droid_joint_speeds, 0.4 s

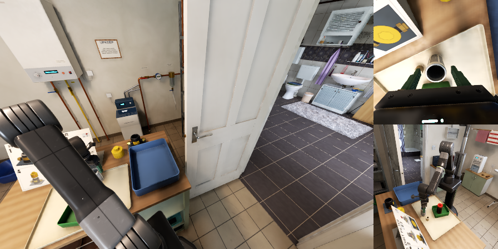R joints -14 54 76 0 50 -129, 622 70 100, 0 -1 -100, -60 -80 1, 76. Torso joints 540. Base. Camera -101 -57 779, 61 -54 -58, -66 -75 0

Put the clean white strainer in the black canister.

[0.00, 0.00, 0.00, 0.00, 0.00, 0.00, 0.61, 0.000, 0.000, 0.000, 0.000]
